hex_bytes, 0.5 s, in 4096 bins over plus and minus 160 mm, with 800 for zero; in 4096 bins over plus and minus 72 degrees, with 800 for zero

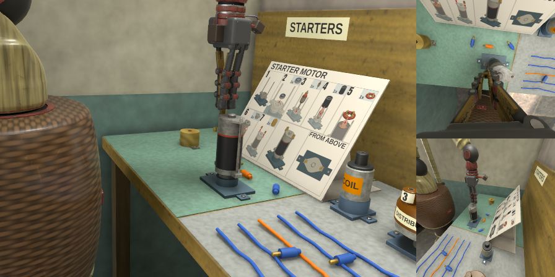R 44 152 866, -1 100 -1, 60 0 -80, 11. Camera 347, 2 27 96, 100 -6 0

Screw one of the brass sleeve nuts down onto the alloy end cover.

8028037FB8007FE7AECF0
